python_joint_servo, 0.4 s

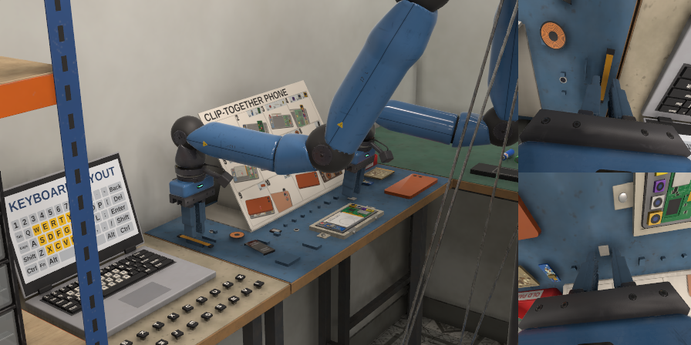R joints -21 -6 107 -4 -92 20, 416 -104 25, 18 -1 -98, -1 100 -2, 25. L joints 14 22 75 0 -97 -14, 554 333 39, 0 0 -100, 1 100 0, 17. Torso joints 771. Base. Camera -528 1428 706, 60 -73 -33, -78 -62 -3
right.servo_j([-0.370, -0.107, 1.871, -0.078, -1.599, 0.351])
right.gripper.move(0.025)
left.servo_j([0.242, 0.379, 1.308, 0.001, -1.687, -0.250])
left.gripper.move(0.017)
torso.move(0.771)
base.move(0.000, 0.000, 0.000)

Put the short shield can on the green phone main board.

right.servo_j([-0.321, -0.070, 1.891, 0.013, -1.708, -0.198])
right.gripper.move(0.027)
